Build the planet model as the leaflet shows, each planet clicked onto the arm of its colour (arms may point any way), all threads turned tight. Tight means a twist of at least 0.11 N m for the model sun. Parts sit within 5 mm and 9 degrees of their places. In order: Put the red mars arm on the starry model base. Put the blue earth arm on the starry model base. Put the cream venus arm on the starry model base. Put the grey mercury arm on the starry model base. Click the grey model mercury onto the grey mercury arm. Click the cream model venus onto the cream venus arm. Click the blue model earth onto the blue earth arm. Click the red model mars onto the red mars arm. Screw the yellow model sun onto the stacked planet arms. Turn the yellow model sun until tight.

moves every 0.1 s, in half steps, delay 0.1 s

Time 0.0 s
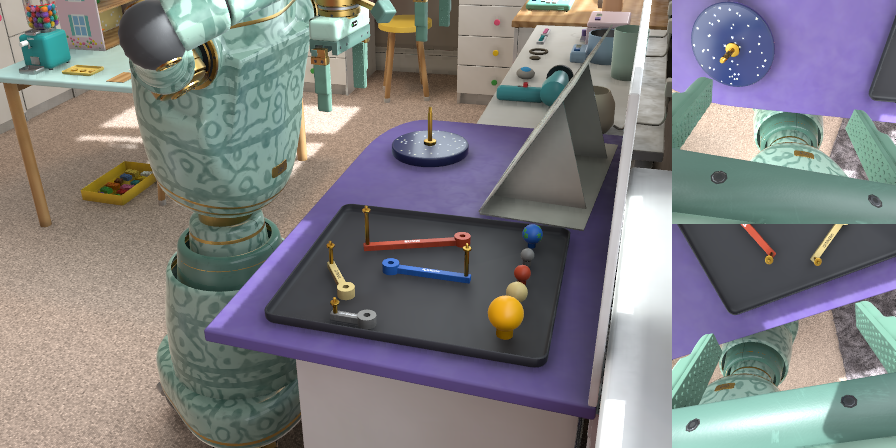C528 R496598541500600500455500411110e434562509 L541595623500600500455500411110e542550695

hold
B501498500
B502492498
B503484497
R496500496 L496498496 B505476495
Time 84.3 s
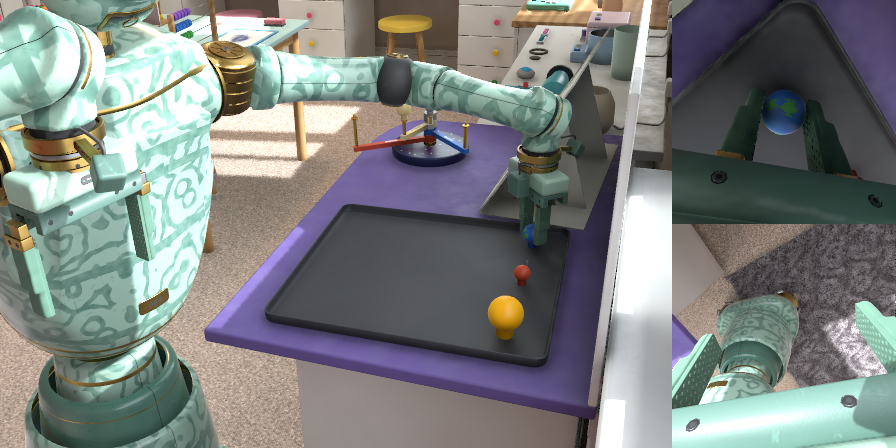C528 R436597410500600500441500419110e360565386 L574664540500600500534500406032e511602584

L484426482
L482408484500506498500
L481394488502504498500
L478388498
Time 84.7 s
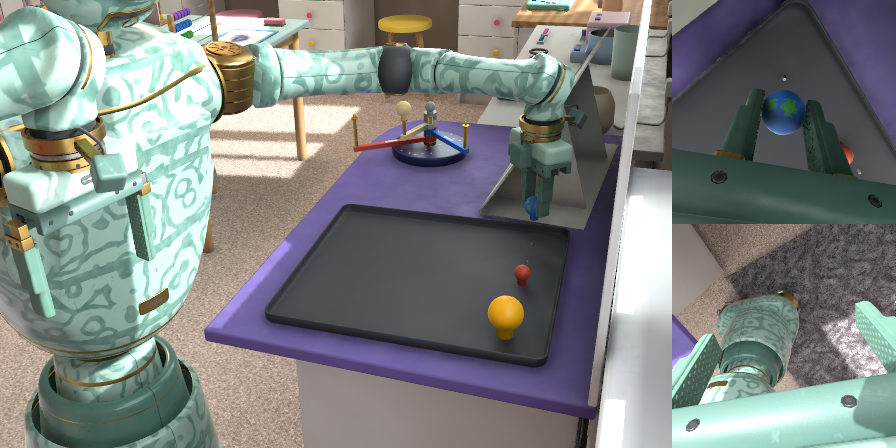C528 R436597410500600500441500419110e360565386 L574646541500600500536500407032e512595584

L470392517502504498500
L462406542502502498500
L453430566502502500500
L447456583502502500500
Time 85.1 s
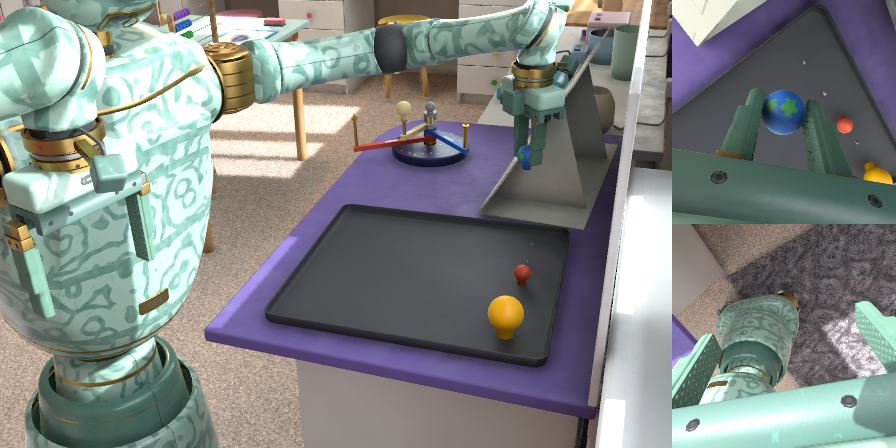C528 R436597410500600500441500419110e360565386 L571629549500600501538501408032e510589589

L446476593502500500500
L450486593502500500500
L456490598
L462490597502502500500
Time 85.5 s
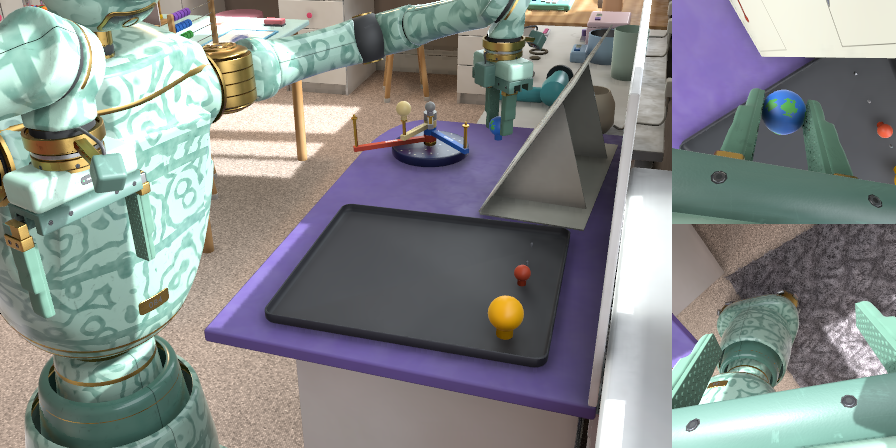C528 R436597410500600500441500419110e360565386 L561625573500600501541501409032e497589609

L470490599502500500500
L476490600
L484490599504502500500
L492490594504502498500
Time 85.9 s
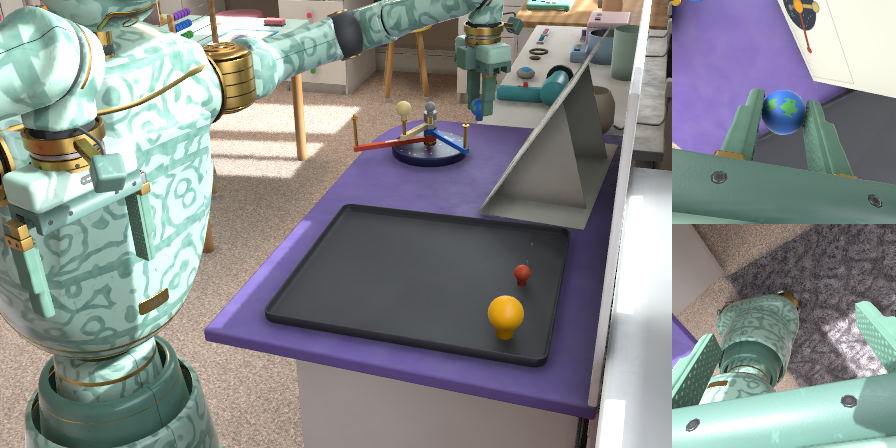C528 R436597410500600500441500419110e360565386 L558624597499600502543502410032e487590618

L497492592504502498500
L499496588
L499516564504504498500
L498536536
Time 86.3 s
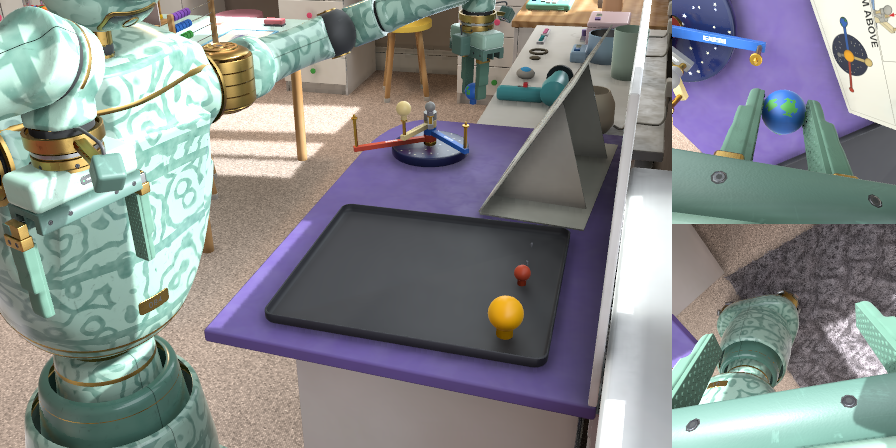C528 R436597410500600500441500419110e360565386 L559626618498600502546503411032e483590621

L497542506
L496534483
L495516473502510498500
hold
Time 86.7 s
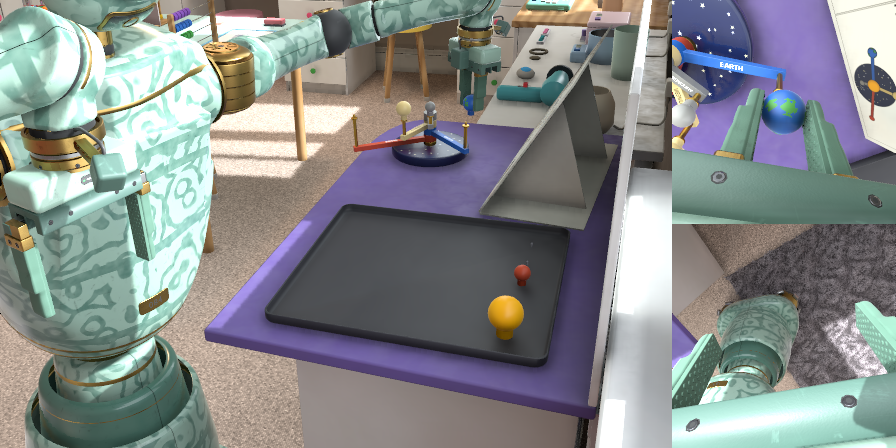C528 R436597410500600500441500419110e360565386 L559634624498600504548504412032e481590622

hold
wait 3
L494492461
hold
hold
